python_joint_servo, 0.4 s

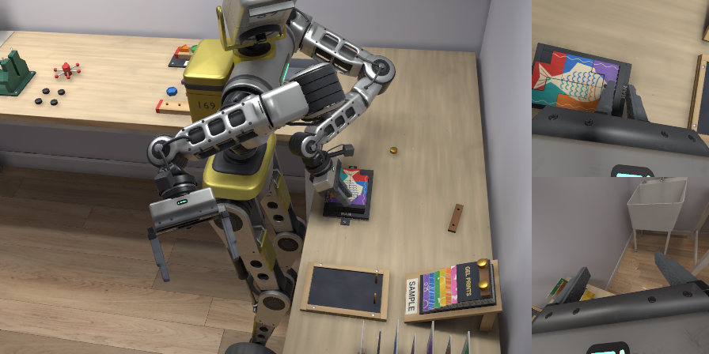R joints 134 19 58 133 112 89 -108, 83 -615 435, 45 -77 -46, -87 -50 -2, 110. L joints 70 -8 -113 113 39 -100 -52, 276 -72 65, 53 1 -85, 1 -100 -1, 21. Torso joints 474. Base. Camera 380 -1206 1250, -20 69 -69, 98 21 -7
right.servo_j([2.336, 0.335, 1.005, 2.316, 1.948, 1.550, -1.884])
right.gripper.move(0.110)
left.servo_j([1.224, -0.142, -1.977, 1.965, 0.677, -1.746, -0.914])
left.gripper.move(0.021)
torso.move(0.474)
base.move(0.000, 0.000, 0.000)

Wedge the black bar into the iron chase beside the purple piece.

right.servo_j([2.336, 0.334, 1.003, 2.315, 1.946, 1.550, -1.881])
left.servo_j([1.314, -0.182, -1.876, 2.075, 0.815, -1.856, -0.860])
